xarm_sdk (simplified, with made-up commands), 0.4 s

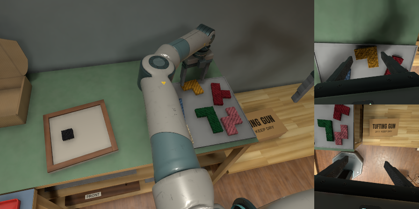R 450 -290 267, 0 0 -100, 0 -100 0, 128. L 750 40 60, -1 1 -100, 25 -97 -1, 101. Base. Camera 78 331 813, 58 -11 -81, -13 -99 4
right.set_servo_cartesian([450.1, -290.0, 266.8, -179.9, 0.0, 0.0])
right.set_gripper_position(850)
left.set_servo_cartesian([749.7, 39.6, 59.7, -179.6, 0.4, 14.3])
left.set_gripper_position(671)
base.move(0.0, 0.0, 0.0)

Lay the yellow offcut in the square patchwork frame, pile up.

right.set_servo_cartesian([450.0, -289.3, 267.4, -179.9, 0.0, 0.0])
left.set_servo_cartesian([750.5, 38.3, 59.0, -179.8, 0.0, 14.3])
